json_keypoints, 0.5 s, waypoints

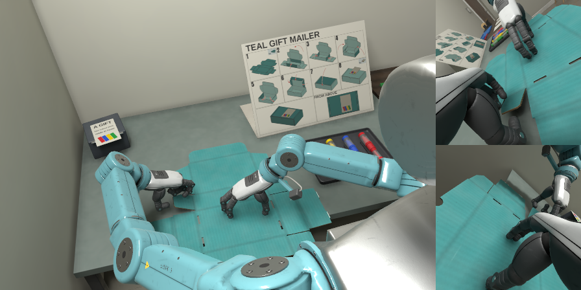R 469 137 867, 0 0 -100, 26 96 0, 79, tips 15 2 125, 21 93 125, 4 101 125. L 559 311 872, 3 -10 -99, -25 96 -10, 24, tips 17 -20 106, 16 -74 108, 6 -44 75. Base. Camera -122 323 1666, 73 -15 -67, -27 -96 -7
{"right": {"points": [468.1, 137.9, 986.8, 455.5, 89.5, 866.9, 481.8, 185.4, 866.7], "thumb": [14.7, 2.3, 125.1], "index": [20.6, 92.8, 125.4], "middle": [3.9, 100.7, 124.5]}, "left": {"points": [555.7, 323.0, 991.7, 553.2, 332.4, 870.0, 564.3, 289.8, 874.6], "thumb": [17.0, -19.5, 106.0], "index": [16.4, -74.0, 107.7], "middle": [6.3, -43.6, 74.6]}, "base": [0.0, 0.0, 0.000]}

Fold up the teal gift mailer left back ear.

{"right": {"points": [467.8, 133.8, 965.9, 453.3, 80.6, 847.6, 480.5, 179.5, 844.3], "thumb": [14.7, -0.2, 124.9], "index": [20.6, 95.1, 126.1], "middle": [4.0, 98.8, 125.6]}, "left": {"points": [558.7, 323.8, 989.2, 555.9, 333.1, 867.6, 567.0, 290.6, 872.1], "thumb": [17.2, -19.6, 105.9], "index": [16.2, -74.2, 107.7], "middle": [6.3, -42.9, 74.1]}, "base": [-0.1, -0.2, 0.000]}
